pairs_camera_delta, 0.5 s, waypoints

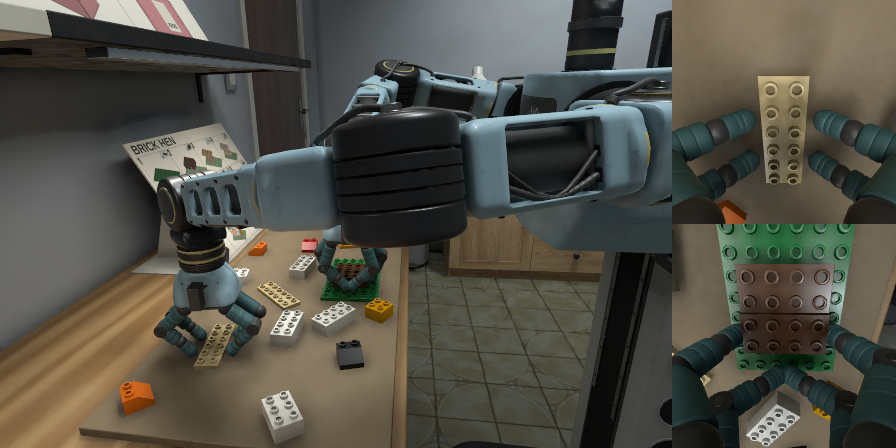R 24 97 706, 2 92 38, 99 3 -13, 56, tips 19 -35 128, 19 37 130, -19 5 124, -19 -4 123. L -168 178 585, 4 95 32, 100 -3 -3, 38, tips 19 27 112, 19 -27 112, -19 -27 111, -19 27 112. Base. Camera 1157, -4 -95 -32

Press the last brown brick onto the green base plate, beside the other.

R: position x=-1 y=-8 z=-2 rotation rx=-0.3 ry=+0.0 rz=+0.3 grip=-15 thumb thumb_x=-1 thumb_y=+50 thumb_z=-23 index index_x=+0 index_y=-65 index_z=-46 middle middle_x=+0 middle_y=-32 middle_z=-29 ring ring_x=+0 ring_y=+32 ring_z=-29 | L: position x=+0 y=+4 z=+1 rotation rx=+0.0 ry=+0.0 rz=+0.1 grip=+3 thumb thumb_x=+0 thumb_y=+2 thumb_z=+1 index index_x=+0 index_y=-1 index_z=+1 middle middle_x=+0 middle_y=-1 middle_z=+1 ring ring_x=+0 ring_y=+2 ring_z=+2 | base forward=+0 left=+0 turn_left=+0.0
